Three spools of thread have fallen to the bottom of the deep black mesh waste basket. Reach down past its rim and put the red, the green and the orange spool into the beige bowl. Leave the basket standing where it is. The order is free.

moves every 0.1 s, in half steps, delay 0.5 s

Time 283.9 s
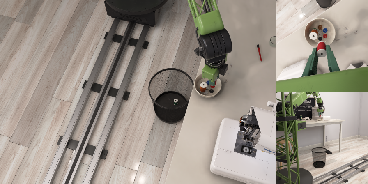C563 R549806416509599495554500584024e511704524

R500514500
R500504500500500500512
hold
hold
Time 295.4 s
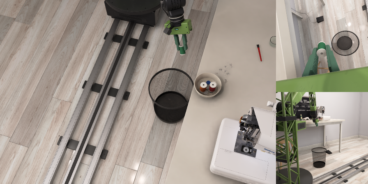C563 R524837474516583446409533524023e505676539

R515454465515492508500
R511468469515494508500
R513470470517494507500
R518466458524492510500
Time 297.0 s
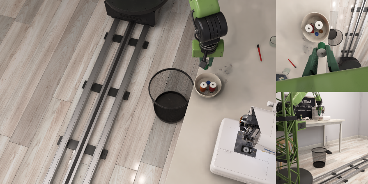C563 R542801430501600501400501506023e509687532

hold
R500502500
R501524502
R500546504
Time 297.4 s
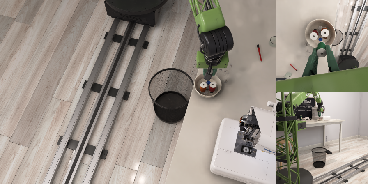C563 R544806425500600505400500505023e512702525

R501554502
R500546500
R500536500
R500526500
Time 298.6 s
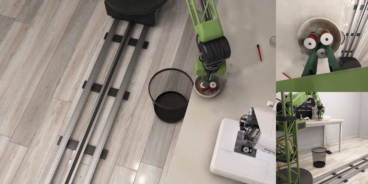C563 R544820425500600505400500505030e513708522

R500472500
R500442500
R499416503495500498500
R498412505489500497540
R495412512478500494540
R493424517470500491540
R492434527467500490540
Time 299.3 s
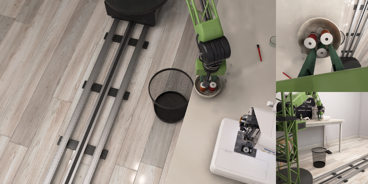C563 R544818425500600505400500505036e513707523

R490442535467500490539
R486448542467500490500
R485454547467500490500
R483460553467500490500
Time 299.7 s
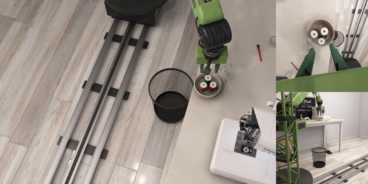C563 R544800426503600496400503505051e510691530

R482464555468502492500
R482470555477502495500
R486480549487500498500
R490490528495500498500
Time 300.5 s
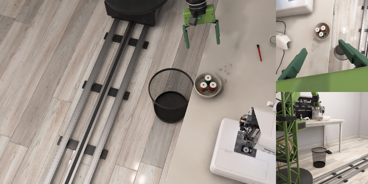C563 R538780445515586452402518501104e501652561

hold
hold
hold
hold
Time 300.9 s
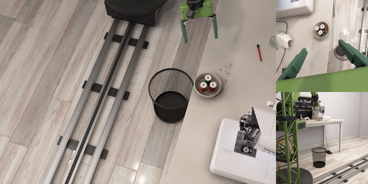C563 R537779449516585450402518500104e500649564

hold
hold
hold
hold
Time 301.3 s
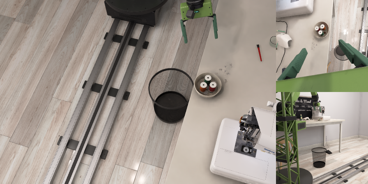C563 R537779449516585450402518500104e500649564

hold
hold
hold
hold
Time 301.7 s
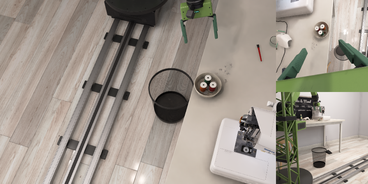C563 R537779449516585450402518500104e500649564

done
